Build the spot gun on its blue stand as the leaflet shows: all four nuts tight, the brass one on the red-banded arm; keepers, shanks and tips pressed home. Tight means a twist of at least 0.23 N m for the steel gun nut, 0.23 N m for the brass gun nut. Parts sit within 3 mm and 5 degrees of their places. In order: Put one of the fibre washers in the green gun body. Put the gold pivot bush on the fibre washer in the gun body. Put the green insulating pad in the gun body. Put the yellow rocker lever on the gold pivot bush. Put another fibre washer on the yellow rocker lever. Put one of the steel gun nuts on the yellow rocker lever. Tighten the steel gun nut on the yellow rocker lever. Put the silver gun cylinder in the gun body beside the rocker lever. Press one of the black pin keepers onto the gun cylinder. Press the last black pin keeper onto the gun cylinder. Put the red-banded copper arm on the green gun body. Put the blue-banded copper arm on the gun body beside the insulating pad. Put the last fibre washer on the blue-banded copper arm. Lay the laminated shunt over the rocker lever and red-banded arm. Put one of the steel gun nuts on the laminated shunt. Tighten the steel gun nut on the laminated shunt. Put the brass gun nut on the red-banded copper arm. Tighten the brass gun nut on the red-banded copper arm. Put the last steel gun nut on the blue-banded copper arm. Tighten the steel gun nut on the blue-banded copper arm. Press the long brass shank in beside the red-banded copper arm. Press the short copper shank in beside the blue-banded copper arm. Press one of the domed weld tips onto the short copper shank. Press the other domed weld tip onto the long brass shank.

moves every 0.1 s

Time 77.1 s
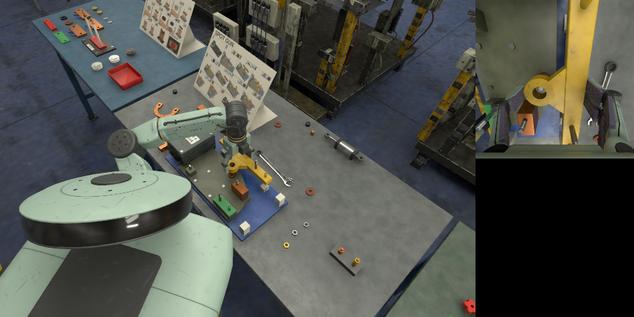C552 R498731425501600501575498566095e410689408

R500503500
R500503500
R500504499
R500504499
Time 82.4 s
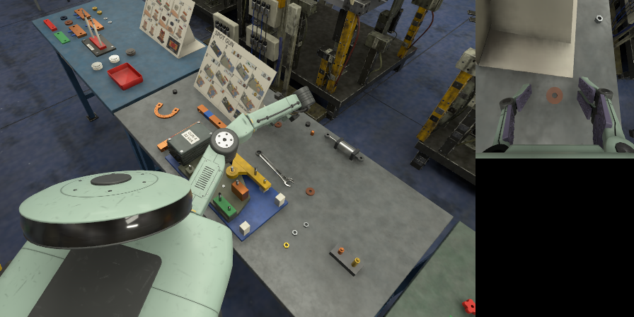C552 R542744496473586544572487569077e487695414

R501507500
hold
hold
hold
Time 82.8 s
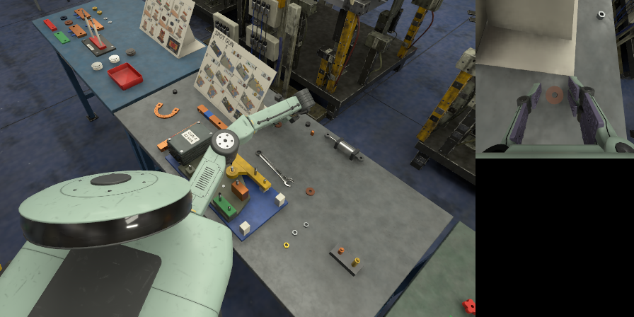C552 R542746496473586544572488569048e487696414

R500500500500500499494
R500501500
R500502500
R500502500
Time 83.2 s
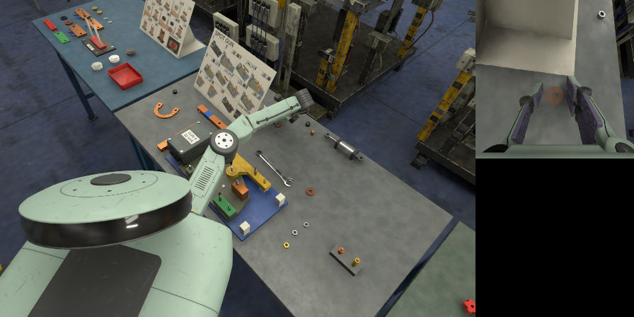C552 R542746496474586544572487569042e486696414

R500502500
R500502500
R500502500
R500502500
R500503500
hold
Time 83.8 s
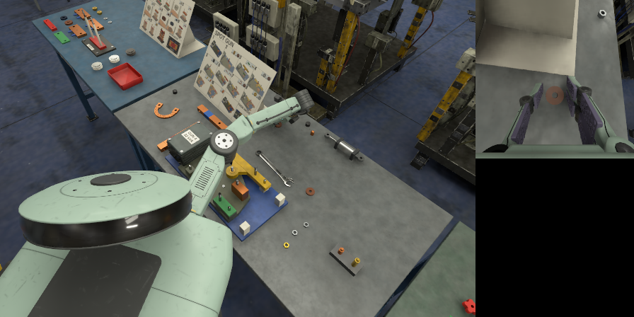C552 R542747496474586544572487569042e486696414

R500500500
hold
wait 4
R500500500500500500480
hold
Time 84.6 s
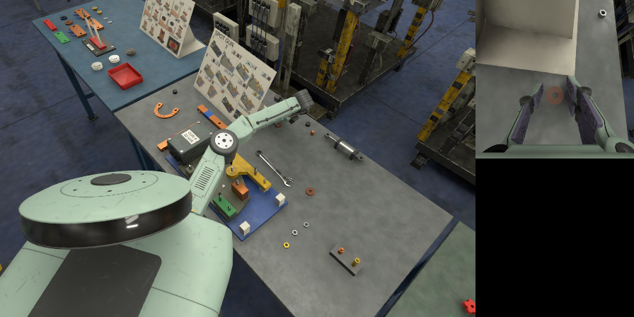C552 R542747496474586544572487569040e486696415

hold
hold
R500501499
hold
